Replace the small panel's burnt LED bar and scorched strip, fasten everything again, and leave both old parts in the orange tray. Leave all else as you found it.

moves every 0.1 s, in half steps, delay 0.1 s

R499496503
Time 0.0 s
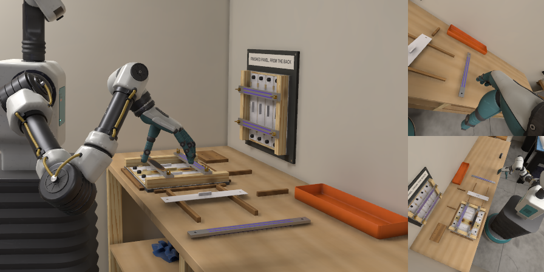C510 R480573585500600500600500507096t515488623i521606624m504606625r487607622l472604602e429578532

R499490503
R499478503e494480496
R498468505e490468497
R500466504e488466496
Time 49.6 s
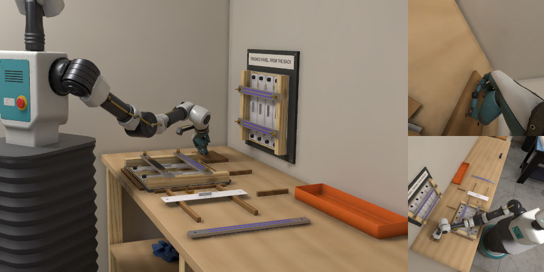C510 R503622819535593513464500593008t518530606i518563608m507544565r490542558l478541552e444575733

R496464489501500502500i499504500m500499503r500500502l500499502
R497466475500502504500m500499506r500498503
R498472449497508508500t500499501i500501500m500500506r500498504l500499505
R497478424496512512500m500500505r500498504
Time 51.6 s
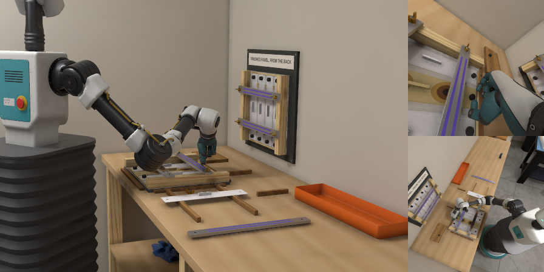C510 R501618756499600500494500600012t517528607i517566608m506543574r490541566l479539559e461587668

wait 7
R498498501
hold
hold
hold
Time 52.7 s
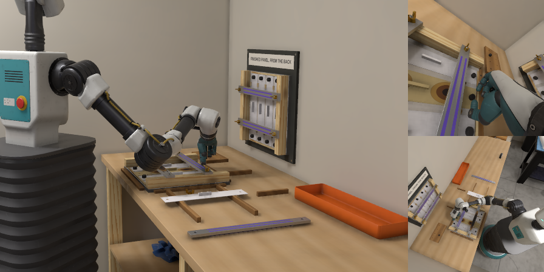C510 R502618756499600500494500600012t517528607i517566608m506543574r490541566l479539559e461587669

R498508501499500498500
R498518501
R498524501
R499520498
R497510499
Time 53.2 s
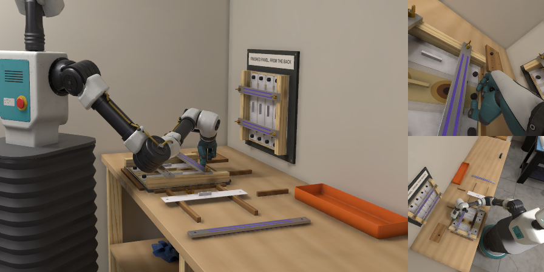C510 R502621757500600500494500600012t517528607i517566608m506543574r490541566l479539559e460589670

hold
Rt500505500i500495501
hold
hold
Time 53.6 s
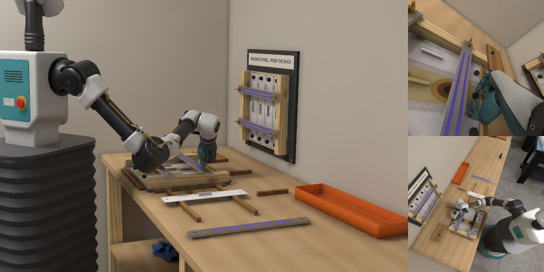C510 R502622757500600500493500600011t517529607i518565607m506543574r490541566l479539559e459589670

Ri501495500
Rt500497500
Ri500495500
Rt501504498i500497498r500500499
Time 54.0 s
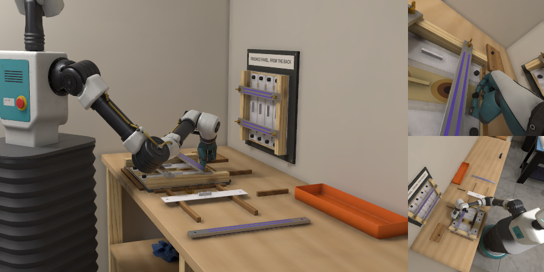C510 R502622757500600500493500600005t517532607i518560608m506543574r490541566l479539559e459589670

Rt502515493i502488493m500500497r500500497l500500498
Rt503523487i504481486l501500497
Rt503523486i505479485m501500497r500500497
Rt503524485i505477484m501500497r500500497l501501497
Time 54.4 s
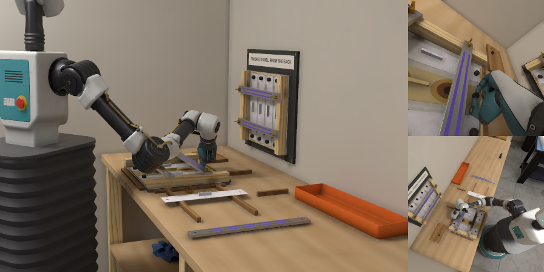C510 R502623757500600500493500600003t517533606i518559607m506543572r490540564l479539558e459589670

R497500499m500500497r500500497
Rm500500497r500500497l500500498
Rm500500497r500500497l500500498
hold
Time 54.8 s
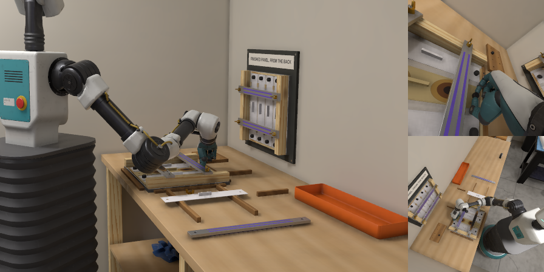C510 R502622757500600500493500600003t518534606i519559608m506543568r490540561l479540555e459589670

Rm500500497r500501497l500501498
R497500499
R497498499
R497494499m500501498r499501499l500501499
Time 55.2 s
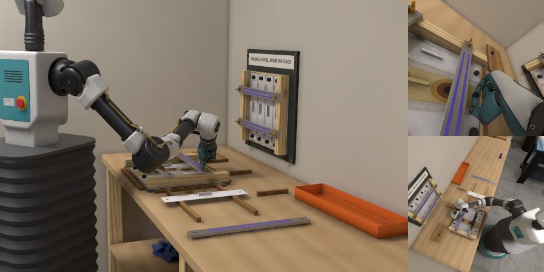C510 R502622757500600500494500600002t518534606i519559608m507543565r490541557l479541552e459589669

R498492501
R498488501
R497486499i505477482r500501499
R497482499
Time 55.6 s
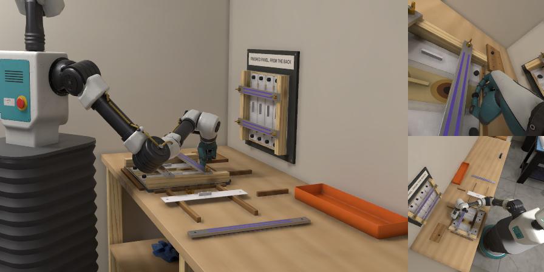C510 R502622757500600500494500600003t518534607i519559608m507544563r490542557l478541551e460589670

R497486499
hold
hold
R498496501
hold
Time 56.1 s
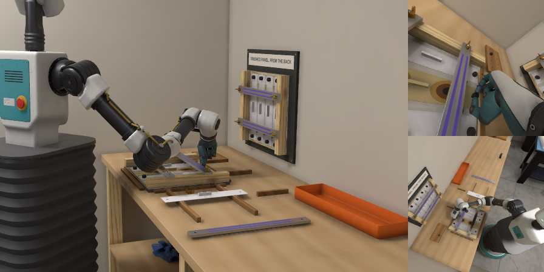C510 R502620757500600500494500600003t518534607i518559608m507544563r490543556l478541551e460588669

hold
R497486499t503522485i505478483m500501500
R496476501t502518489i504482487r500501499l500501499
R499474515500506500500t501514492i503485490
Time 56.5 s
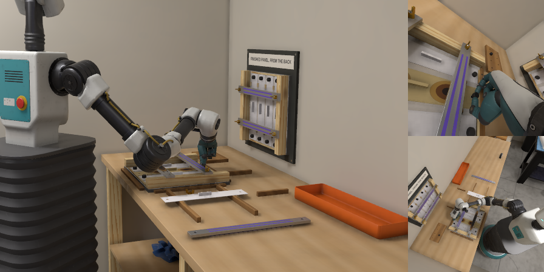C510 R502620757500600500494500600003t518534607i518559608m507545563r490543556l478541551e461588669

R504482535500512500500t501511493i503487492
R511490562500520500500t501510494i503488493
R516494582499526498500t501508495i501490493
R516496594499530498500t501507496i498490494
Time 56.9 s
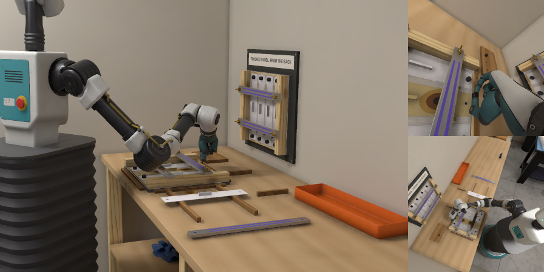C510 R503616763500600500501500600003t517533606i522559609m507545563r490543555l478542550e459590678

R517498596499532498500i498491494
R517500596499534498500t501506497i500491495
R516500594501532497500
R515500584501528497500i502492495
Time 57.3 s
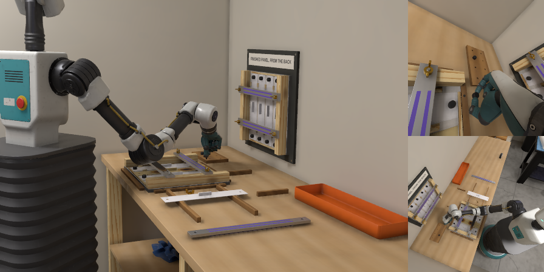C510 R507616781500600499522501597004t518533606i518559608m507545563r490543555l478542550e451591702

R511500569501524497500t500506497
R508502544499516498500
R503502525501510497500
R501500508t501505498i501492496
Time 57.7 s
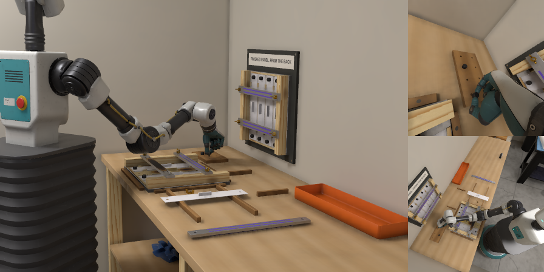C510 R509617795500600500537500593004t518533606i519559608m507545563r490543555l478542550e447586718

hold
R497498499500500500500
Rt500505497
hold
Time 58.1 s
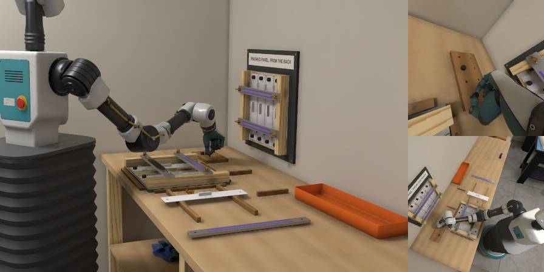C510 R510618797501600500540500592004t518533606i519559608m507545563r490543555l478542550e447585719

hold
hold
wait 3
R497494499
hold
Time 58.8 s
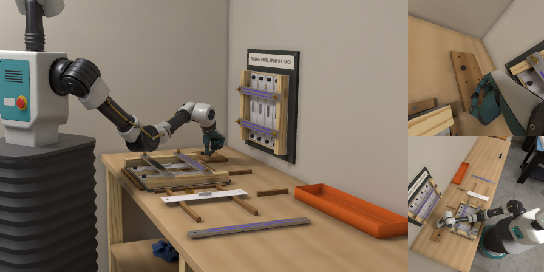C510 R510618797500600500539500592004t518533606i519559608m507545563r490543555l478542550e447585719

hold
hold
R499502498
R499506498
R497512499
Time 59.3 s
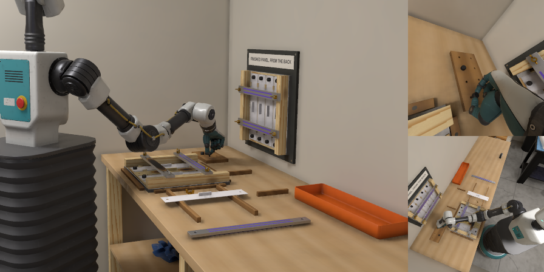C510 R510618797500600500539500592004t518533606i519559608m507545563r490543555l478542550e447585719

R497512499
R497512499
R497508499
R497504499
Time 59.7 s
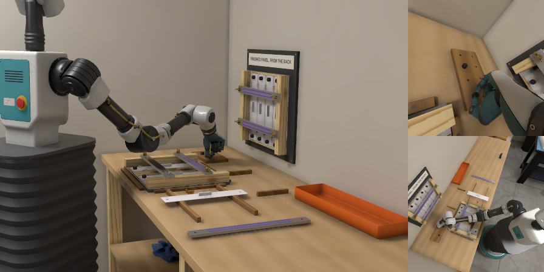C510 R510621797500600500539500592004t518533606i519559608m507545563r490543555l478542550e447586718

hold
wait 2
Rt500502499i501496498
Rt500500499i500499500
Rt500498500i500502500
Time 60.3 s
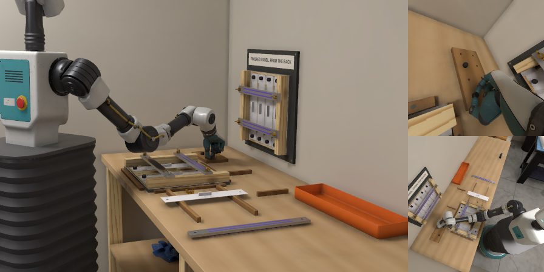C510 R510622797500600500539500592004t518533606i519559608m507545563r490543555l478542550e447586718

Rt500496500i499503500
hold
Ri500502500
R497490499t500501500i500502500m500499505r500498504l500500503
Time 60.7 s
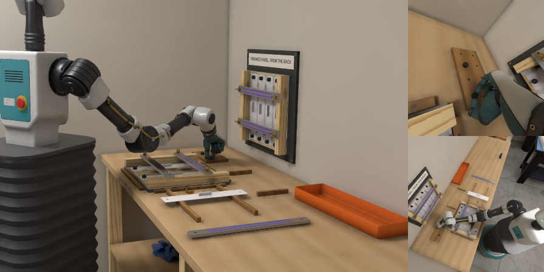C510 R510622797500600500539500592008t518530606i518561608m507545563r490543555l478542550e447586718

R497478499m500498507r500499503l500498503
R500462500503502501500m500498507r500498507l501498504
R502452499508502499500m500500506r500499503l501498505
R508442499520504497500m500500504r500497504
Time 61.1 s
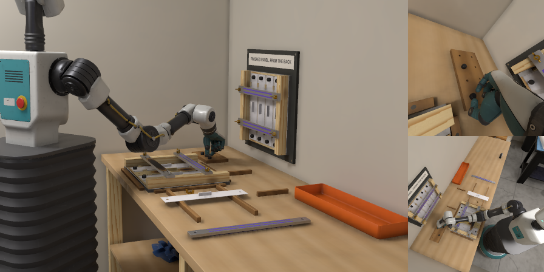C510 R510619797500600501540499592008t518530606i518564608m507543569r490542559l478541554e447585718

R515434499532508494500m500500503r500499503l500500503
R519432499536510493500r500499503l500500502
R517440500534508494500
R513454501528506494500r500500502
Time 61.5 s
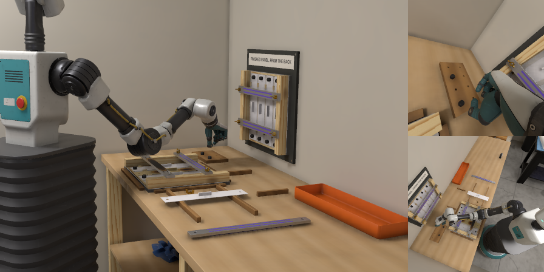C510 R514607797504598519544482588008t518530606i518564608m507543574r490540564l478540558e449588712

R509468501520504497500r500501501
R503482501512502498500r500501501l501499501
hold
hold
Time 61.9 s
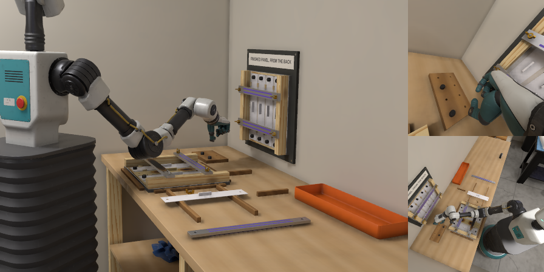C510 R516600798507594533546468583008t518530606i518564608m507543574r490540566l478540559e451589708

hold
Rt512506502i499509504m499501506r500500501
Rt533521500i499537510m498510531r499500517l500499504
Rt544539490i502561501m497552551r496527548l496507529
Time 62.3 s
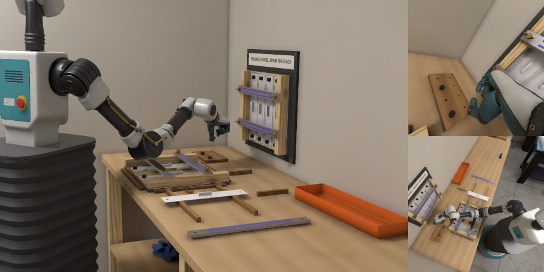C510 R516600798507594533546467583008t525533608i517569611m506543578r490540567l479539560e451589707

Rt535551476i506562487m498596530r492579546l487540544
Rt509553467i508539483m500594498r493598515l478575524
Rt492538475i507516489r496576483l482571500
Rt488521485i504506494m501517487r500524488l494540487
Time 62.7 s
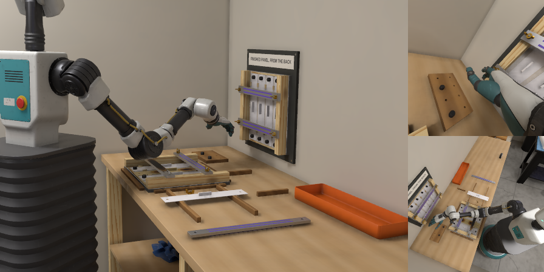C510 R516600798507594533546467583032t567591582i523637603m504640614r482625614l461594603e451589707

Rt493505498i499493507m500500499r501503497l500512491
Rt497486509i492463524m499458518r501474514l502498501
Rt491470514i491429527m500412503r504432510l507463513
Rt479457509i495421514m502407467r506410476l516429495
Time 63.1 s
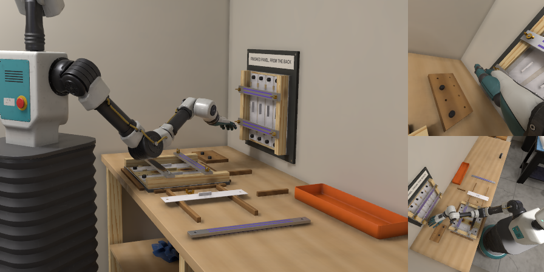C510 R516600798507594533546467583009t555596582i520618618m504622622r483622614l460614593e451589707

Rt470456497i499448502m503443452r506433451l517432467
Rt475469494m502482465r503472456l505461458
Rt487484495i500493498l505491473
Rt493495498i500496499m500499495r500499493l503500491
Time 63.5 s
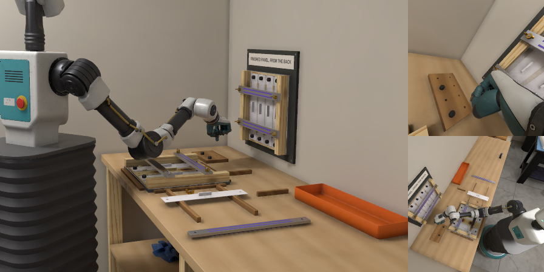C510 R516600798507594533546467583000t526548582i517553626m506544577r490540571l476538565e451589707

Rt498498499i500496499r500500496l501500497
Rm500500499 B494500504
Rt499499499 B484500510
B471499518
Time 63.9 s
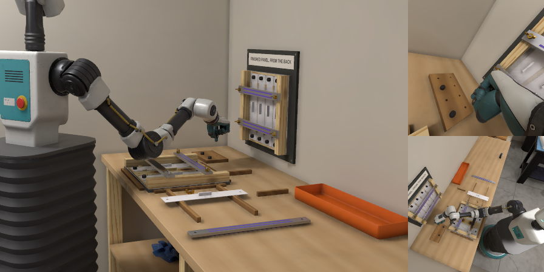C510 R515601799507594533545468583000t522545581i517548625m506544574r490540567l477538560e450589707

B460498524
B450498530
R496494495 B442498536
B435497540
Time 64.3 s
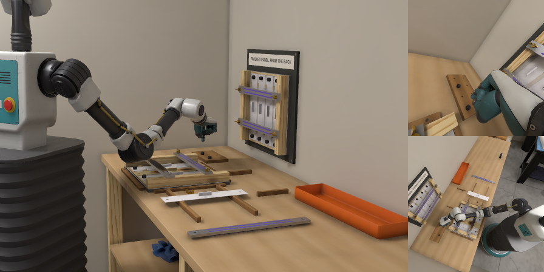C510 R499600793505594534539467586000t521544580i517548625m506544574r490540566l477538560e443590698

B433496542
B431496543
B431497543
B435497540
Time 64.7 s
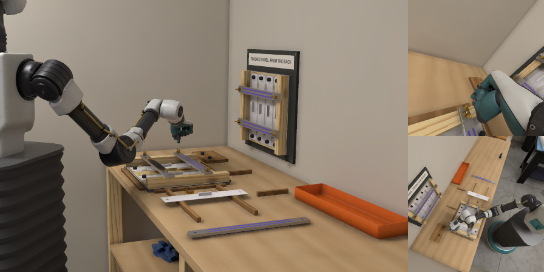C510 R474600784500594534528467590000t521544580i517548625m506544574r490540566l477538560e430589684

B441497537
B446497533
B456498527
B467499520
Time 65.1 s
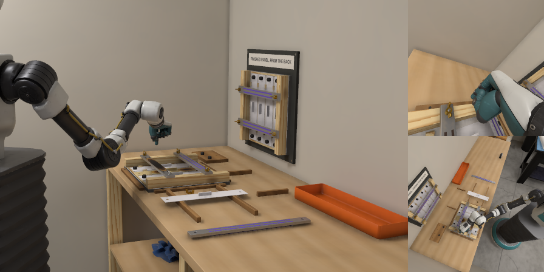C510 R456600774497594534519467592000t521544580i517548625m506544574r490540566l477538560e420589668

B479500514
B490500507
hold
hold
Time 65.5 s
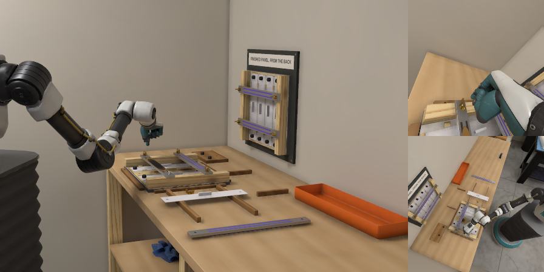C510 R447600769496594534515467593000t521544580i517548625m506544574r490540566l477538560e416589662

hold
hold
hold
hold
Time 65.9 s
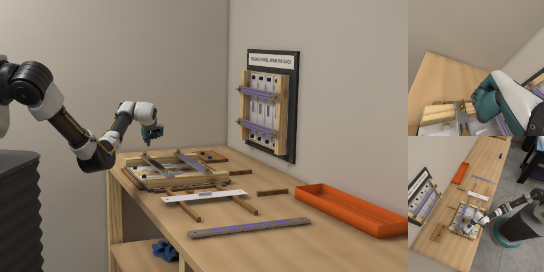C510 R448600770496594534515467593000t521544580i517548625m506544574r490540566l477538560e417589662

hold
hold
hold
hold
